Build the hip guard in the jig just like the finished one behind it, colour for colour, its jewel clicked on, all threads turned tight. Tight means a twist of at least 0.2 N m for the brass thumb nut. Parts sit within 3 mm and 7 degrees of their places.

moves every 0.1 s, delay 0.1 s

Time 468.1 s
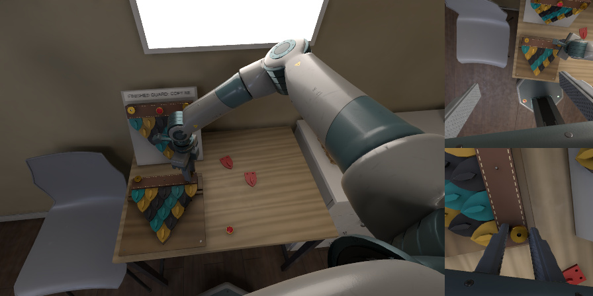C551 R469678360500600500522500598034e540563360 L410523341500600500593500538128e392473259 E479550

hold
hold
hold
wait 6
R500499499501523500500e496499500
R500499499501546500500
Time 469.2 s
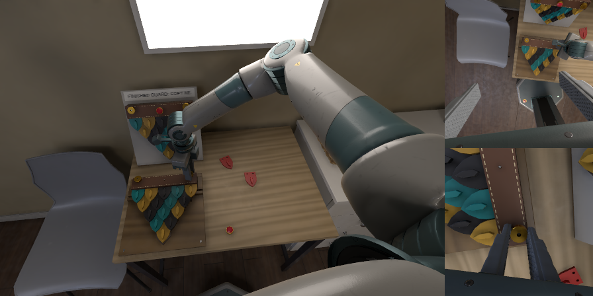C551 R469678360500600500519500598025e540563360 L410523341500600500593500538128e392473259 E479550

R500499499501564500500
R500499499500569500500
R500499499500570500500
R501499499500571500500
R501499499501571500500e500504499
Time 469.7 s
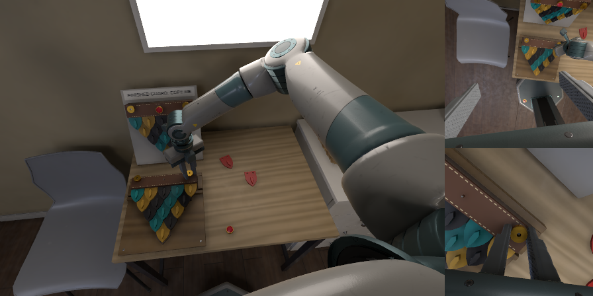C551 R469677360500600500589500546025e540563360 L410522341500600500593500538128e392472259 E479550

R501499499501571500500
R501499499501571500500
R501499499500571500500
R501499499500571500500e500507499
R501499499500571500500
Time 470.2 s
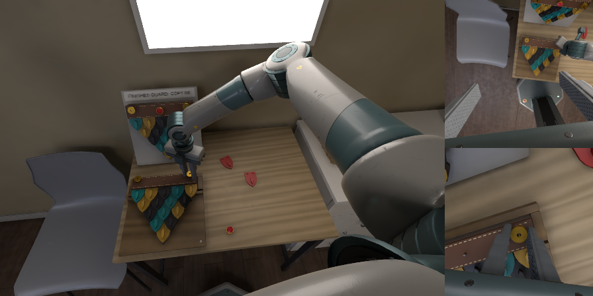C551 R469678360500600500590500457025e541566360 L410523341500600500593500538128e392473259 E479550

R501499499500572500500
R501499499500572500500
R500499499501571500500e501507499
R500499499501571500500
R500499499501571500500e500506499
